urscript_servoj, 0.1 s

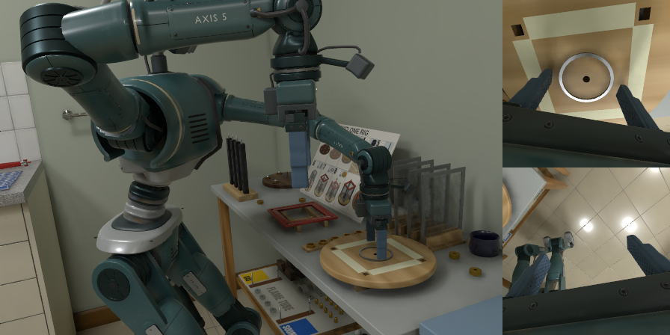R joints -11 117 19 100 117 -92 18, 386 -429 1110, 0 0 -100, 0 -100 0, 110. L joints 80 -1 -101 55 -93 75 64, 530 -29 814, 1 0 -100, 13 -99 0, 92. Torso joints 381. Base. Camera 420 -1011 1251, -17 96 -23, 98 16 -8
servoj([-0.1842, 2.0377, 0.3401, 1.7437, 2.0455, -1.6129, 0.3061]) # right
rq_move(0) # right
servoj([1.3933, -0.0211, -1.7623, 0.9525, -1.6151, 1.3150, 1.1229]) # left
rq_move(41) # left
set_torso([0.381])
set_base([0.000, 0.000, 0.0000])

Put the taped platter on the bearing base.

servoj([1.3770, -0.0290, -1.7686, 0.9337, -1.6223, 1.3017, 1.1153]) # left
